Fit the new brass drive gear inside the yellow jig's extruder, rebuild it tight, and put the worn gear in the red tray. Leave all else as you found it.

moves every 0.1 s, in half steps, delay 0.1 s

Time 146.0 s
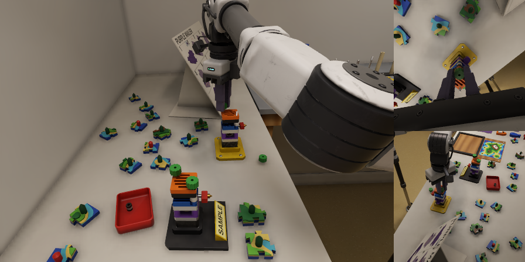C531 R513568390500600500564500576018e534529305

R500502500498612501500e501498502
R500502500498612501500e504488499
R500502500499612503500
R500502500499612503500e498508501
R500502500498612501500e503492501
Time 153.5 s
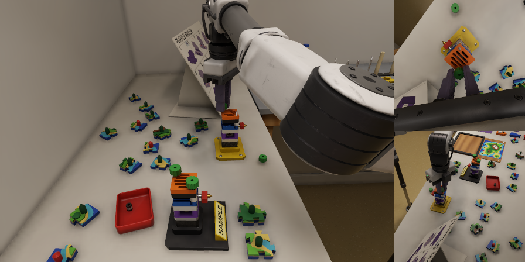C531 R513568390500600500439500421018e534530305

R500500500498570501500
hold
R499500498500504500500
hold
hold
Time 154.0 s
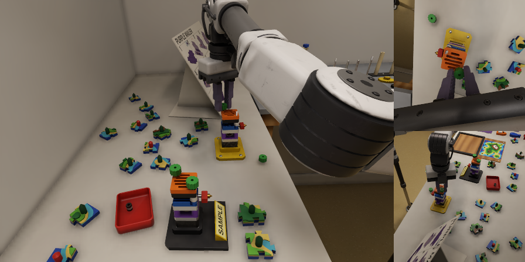C531 R513568390500600500412500453018e534531305

R500500500500494500510
R500500500500482500508
R500500500500444500500
R500500500500404500500
R500500500502384499500
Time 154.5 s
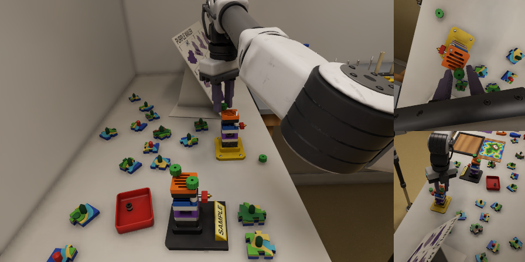C531 R513569390500600500429500429026e534530305

R500500500502380499500
R500500500502380499500
R502498499502380499500
R502500499502380499500
R500500500499382498500e507482502
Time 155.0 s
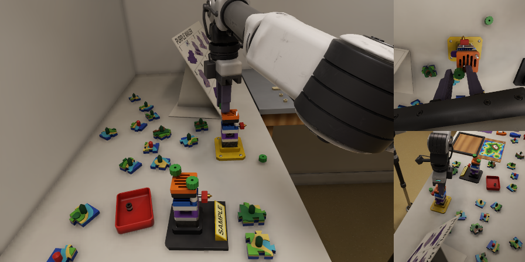C531 R514568390500600500533500406026e537523304

R500500500501382497500e503492503
R500500500502380499500
R500500500500380500500e500502500
R501498502502380499500
R499500503502380499500e497506499
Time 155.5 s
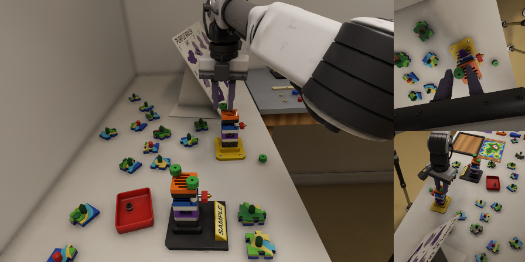C531 R514568390500600500599500488026e538520304

R499500498500380500500e498504501
R500500500502380499500e500500500
R500500500502380499500e499502498
R500500500502380499500
R500502500499380498500e498504501
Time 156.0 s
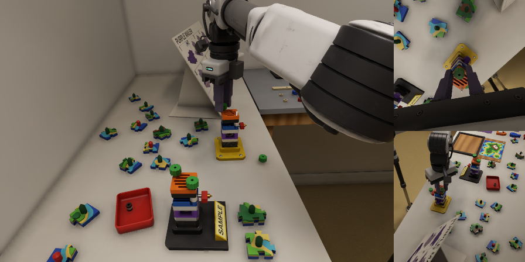C531 R513568390500600500554500584026e538521304

R500500500499380498500
R500500500502382499500e496508501
R500498500500382500500e499504498
R500500500502380499500e502496499
R500500500500380500500e500500500
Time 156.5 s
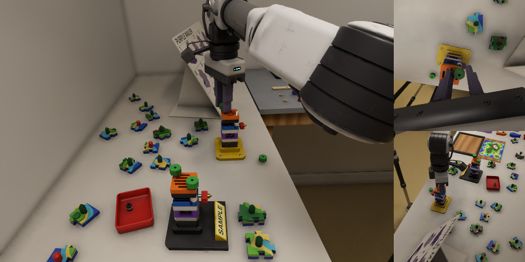C531 R513568390500600500448500585026e538521304

R500500500500388500500
R500500500500430500500
R500500500500474500500
hold
hold
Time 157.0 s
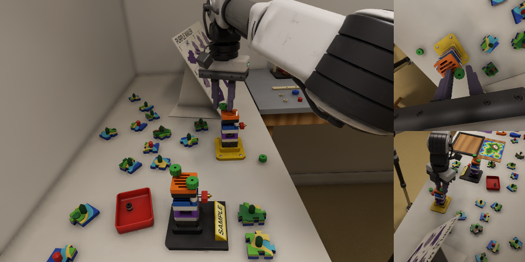C531 R513568390500600500406500535026e538519304

R500500500500506500474
R500500500500518500500
R500500500500558500500
R500500500500598500500
R500500500500614500500e487534500
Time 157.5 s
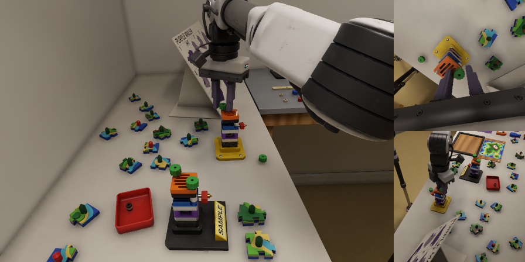C531 R513568390500600500422500562024e538520304

R500500500498618501500
R500500500498620501500
R500500500500620500500
R500500500500620500500
R500500500501620502500
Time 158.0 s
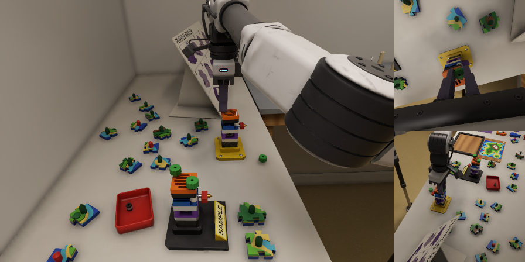C531 R514568390500600500521500598018e535528305

R500500500501620502500e499500498
R500500500499620503500
R500500500499620503500
R500500500498620501500e503494501
R500500500498618501500
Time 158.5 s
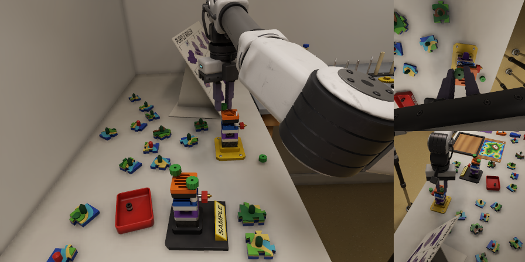C531 R513568390500600500597500523018e534531305

R500500500499618503500
R500500500499620503500e502492499
R500500500501620502500
R500500500501620502500
R500500500498620501500e502494499
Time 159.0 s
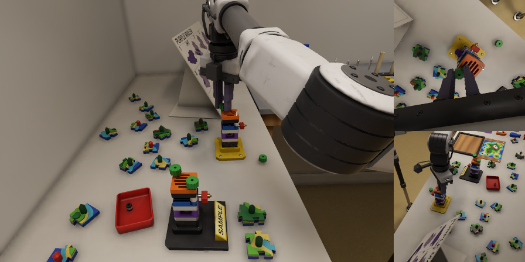C531 R513568390500600500564500423018e534530305

R500500500499620503500e504488499
R500500500499620503500
R500500500498620501500e502494499
R500500500498620501500
R500500500498620501500
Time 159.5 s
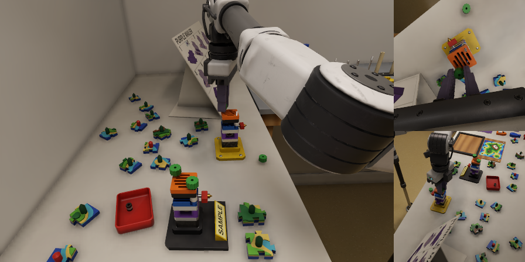C531 R513568390500600500458500409018e534530305

R500500500498612501500
R500500500498570501500
hold
R500500500500504500500
hold
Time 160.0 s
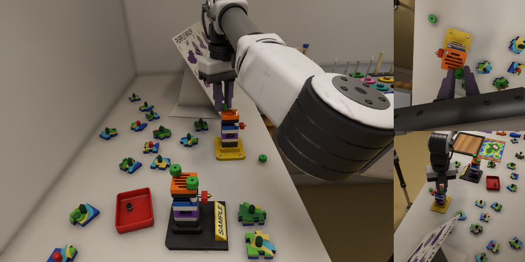C531 R513568390500600500412500453018e533533305

hold
R500500500500496500510
R500500500501482502508
R500500500501442502500
R500500500500404500500e509474495
R500500500502386499500
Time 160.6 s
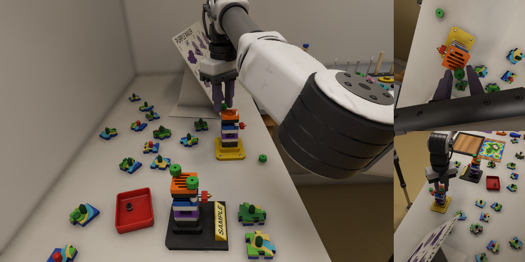C531 R514569390500600500429500429028e534532305

R499500498502380499500
R499500498501380497500
R501500502501380497500
R500500500500380500500
R500500500500380500500
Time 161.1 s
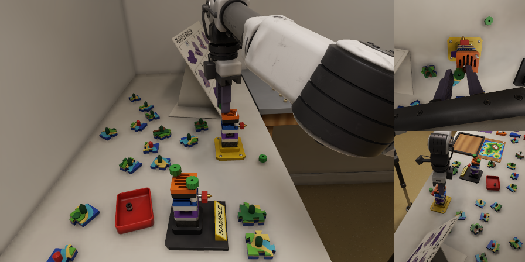C531 R513569390500600500533500405026e536524304

R500500500502380499500e506482500
R500500500502382499500e501496497
R500500500502382499500
R500500500502380499500e498504501
R500498500502380499500
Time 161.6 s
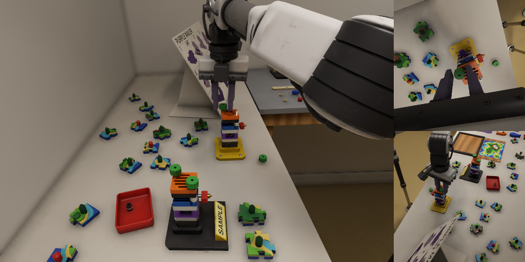C531 R513569390500600500599500488026e538520304

R500500500501380497500e496508501
R500500500499380498500e498504501
R501502502500380500500e498504501
R500500500500380500500e500502500
R500500500502380499500
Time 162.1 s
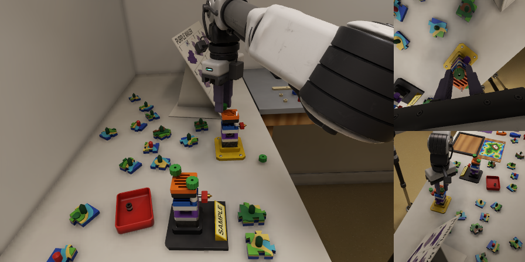C531 R514569390500600500554500584026e538521304

R500500500502380499500e500500500
R500498500500382500500
R500500500500382500500e498504501
R500500500502380499500e498504501
R500502500502380499500e502494499
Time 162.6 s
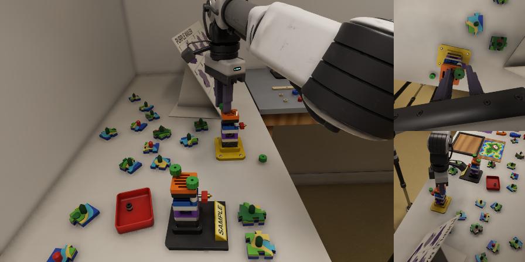C531 R514568390500600500448500585026e538520304

R499500498499388498500e498502501
R500498500500430500500
R500500500500474500500
R500500500
hold
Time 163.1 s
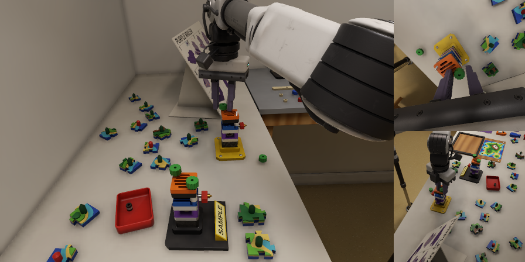C531 R513569390500600500407500536026e538520304

R500500500500502500474
R500500500500506500500
R500500500500518500500
R500500500500556500500
R500500500500596500500e489530499
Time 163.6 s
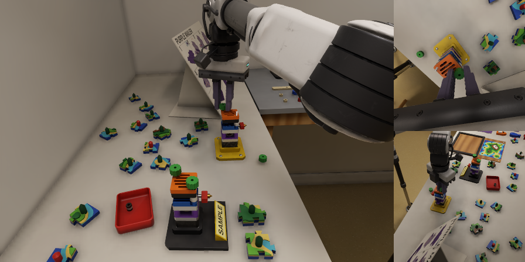C531 R513568390500600500411500546018e538521304

R500500500500616500500
R500500500500620500500
R500500500498620501500
R500500500499620503500
R500500500501620502500
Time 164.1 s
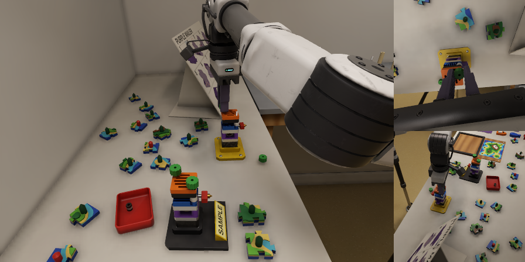C531 R513569390500600500499500600018e535528305

R500500500500618500500e500502500
R500500500500618500500
R500502500498620501500
R500500500499620503500e501494497
R500500500499620503500
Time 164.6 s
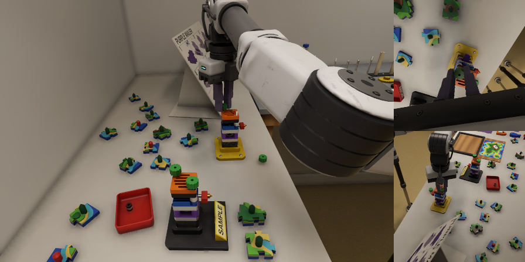C531 R513569390500600500589500545018e534531305

R500500500499620503500e500502500
R500500500498620501500e504490499
R500500500499620503500
R500500500499620503500
R500500500499620503500e502494499
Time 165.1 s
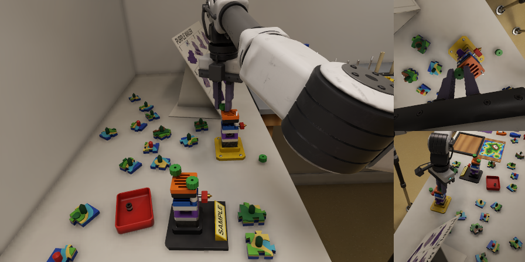C531 R514569390500600500579500439018e534530305

R500502500499620503500
R500502500499620503500
R500500500500620500500e503492497
R500500500500620500500
R500502500499620503500
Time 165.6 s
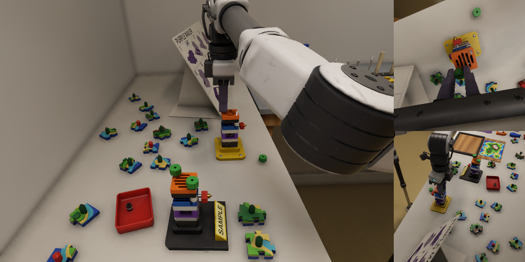C531 R514569390500600500479500402018e534530305

R500500500499620503500
R500500500498612501500
R500500500498570501500
hold
hold
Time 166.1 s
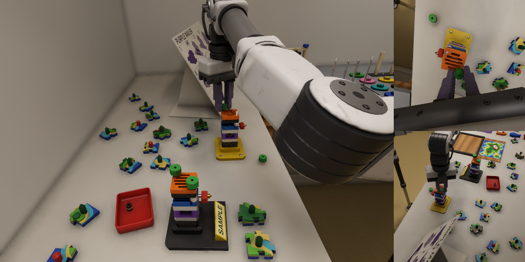C531 R514569390500600500412500453018e533534305

hold
R500500500500496500510
R500500500500484500508
R500500500500444500500
R500500500500402500500
R500500500500384500500
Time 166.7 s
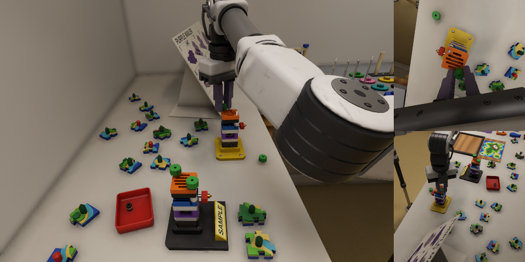C531 R514569390500600500422500437025e533533305

R500500500500380500500
R500500500502380499500
R500500500502380499500e511468494
R500500500502380499500
R500500500502380499500
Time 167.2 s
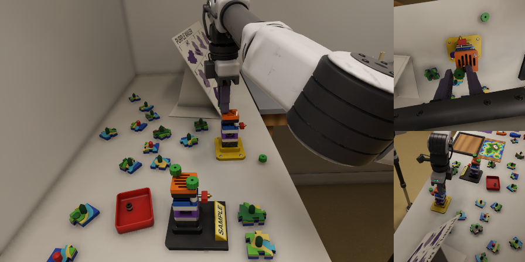C531 R514569390500600500522500402026e536526304

R500500500501382497500
R500500500501382497500e505486503
R500498500500380500500e503496501
R500500500500380500500e502498499
R500500500502380499500e497504499
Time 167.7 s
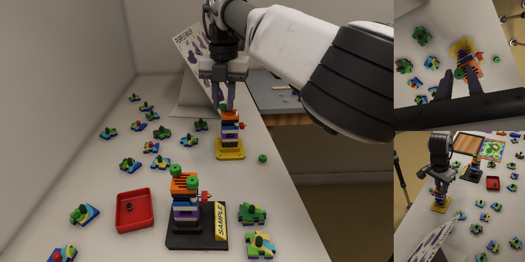C531 R514569390500600500597500477026e538521304

R500500500502380499500
R500502500502380499500e500500500
R500500500500380500500e500502500
R500500500502380499500e499502503
R500500500502380499500e499502498
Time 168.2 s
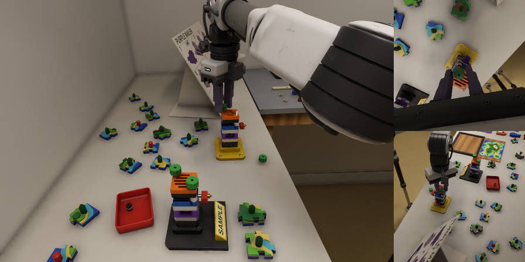C531 R514569390500600500563500578026e538521304

R500500500501382497500
R500500500499382498500e499502503
R500498500500380500500
R500500500502380499500e498504501
R500500500502380499500e498504501
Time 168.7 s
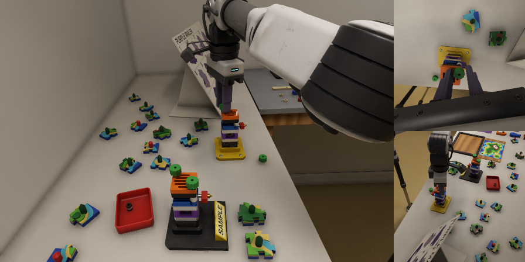C531 R513569390500600500458500591026e538520304

R500502500500388500500
R500500500500430500500
R500498500500474500500
hold
hold
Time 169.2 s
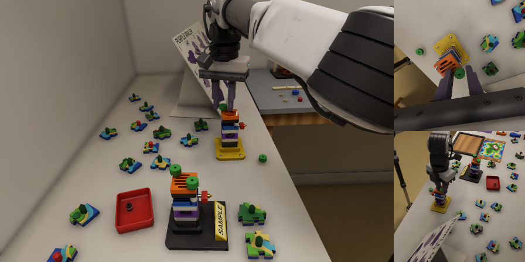C531 R514569390500600500407500536026e539518304

R500500500500506500474
R500500500500518500500
R500500500500556500500
R500500500500596500500
R500500500500614500500e485534501
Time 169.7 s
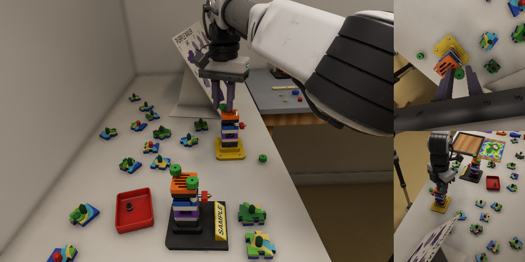C531 R513569390500600500415500553019e538519304

R500500500498616501500
R500500500498618501500
R500500500500618500500
R500500500500618500500
R500500500501618502500
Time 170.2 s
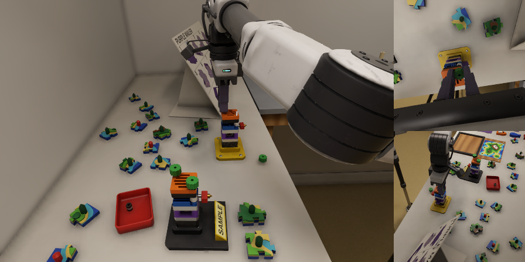C531 R513569390500600500508500600018e535527304

R500500500501618502500e498508501
R500500500498616501500e502498499
R500500500499616503500
R500500500499618503500e500500500
R499500498499618503500e502492499
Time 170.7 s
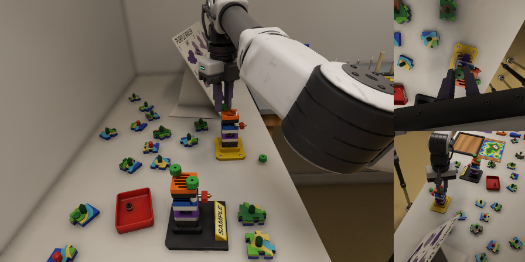C531 R513569390500600500592500539018e534530305

R499500498499618503500
R499500498499618503500e499502498
R500500500499614503500e504488499
R500500500499592503500
R499500498499568503500
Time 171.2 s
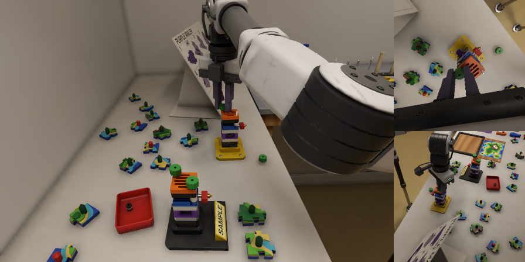C531 R514569390500600500577500436018e534529305

R499500498500556500500
R499500498500556500500
R500500500501556502500e500500500
R500500500501552502500e505482496
R500500500500540500500
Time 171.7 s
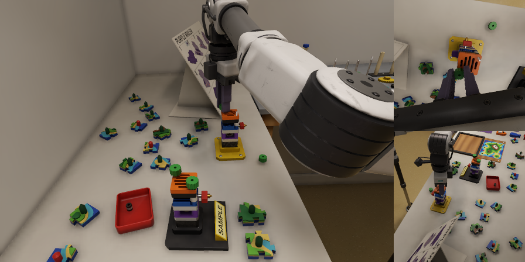C531 R514569390500600500529500404018e534531305

R500500500500526500500
R499500498500520500500
R500500500501520502500
R500500500501520502500
R500500500500520500500
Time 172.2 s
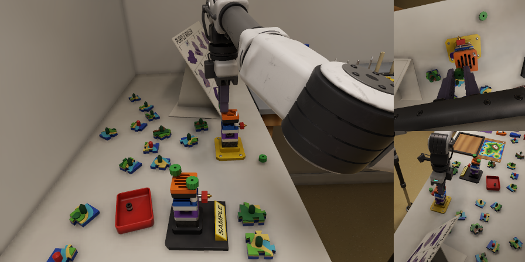C531 R514569390500600500504500400018e534530304

R500500500498518501500
R500500500500500500500
hold
hold
hold
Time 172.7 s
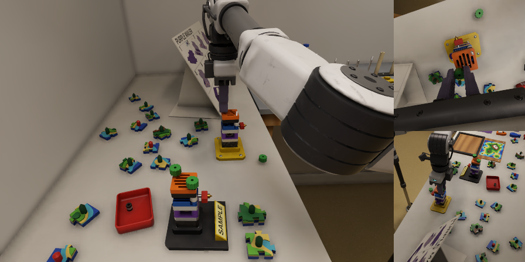C531 R514569390500600500496500400018e534530305

hold
R500500500500498500512
hold
hold
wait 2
R500488500
